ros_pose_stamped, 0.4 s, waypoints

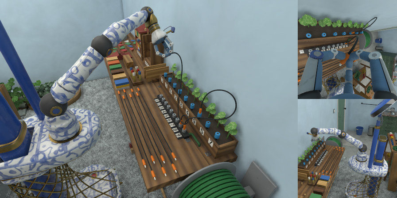R 660 98 348, 27 -62 -74, -58 -72 39, 6, tips 0 -14 131, 8 7 132, -3 8 131. Base. Camera 278 -726 750, 24 76 -61, 95 -32 -3
pose: {position: {x: 0.6596, y: 0.0977, z: 0.3479}, orientation: {x: 0.898, y: -0.250, z: 0.230, w: 0.279}}
gripper: {position: 0.0059}
thumb: {thumb_x: 0.0000, thumb_y: -0.0135, thumb_z: 0.1307}
index: {index_x: 0.0080, index_y: 0.0074, index_z: 0.1319}
middle: {middle_x: -0.0034, middle_y: 0.0078, middle_z: 0.1313}
base: {forward: 0.0000, left: 0.0000, turn_left: 0.000}

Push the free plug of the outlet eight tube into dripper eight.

pose: {position: {x: 0.7055, y: 0.0313, z: 0.4058}, orientation: {x: 0.849, y: -0.145, z: 0.352, w: 0.367}}
gripper: {position: 0.0210}
thumb: {thumb_x: 0.0000, thumb_y: 0.0105, thumb_z: 0.1127}
index: {index_x: -0.0200, index_y: -0.0116, index_z: 0.0989}
middle: {middle_x: 0.0193, middle_y: -0.0111, middle_z: 0.0999}
base: {forward: 0.0001, left: -0.0002, turn_left: 0.000}
